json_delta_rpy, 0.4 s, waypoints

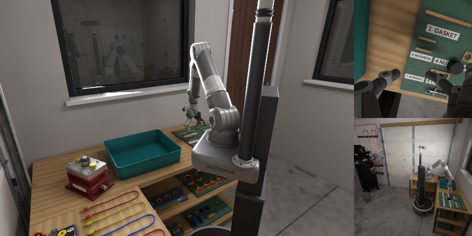R 357 -448 132, 0 1 -100, -37 -93 0, 61, tips 0 -43 168, 30 125 157, 0 41 170, -30 125 157. Base. Camera -89 884 753, 37 -86 -35, -92 -40 0

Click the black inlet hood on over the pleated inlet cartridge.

{"arm": {"position": {"x": -74.6, "y": -139.1, "z": -21.4}, "rotation": {"roll": -0.4, "pitch": -0.2, "yaw": -0.8}, "thumb": {"thumb_x": 0.0, "thumb_y": -0.4, "thumb_z": 0.0}, "index": {"index_x": 0.0, "index_y": -0.4, "index_z": 0.4}, "middle": {"middle_x": 0.0, "middle_y": -0.1, "middle_z": 0.1}, "ring": {"ring_x": 0.0, "ring_y": 0.7, "ring_z": -0.3}}}
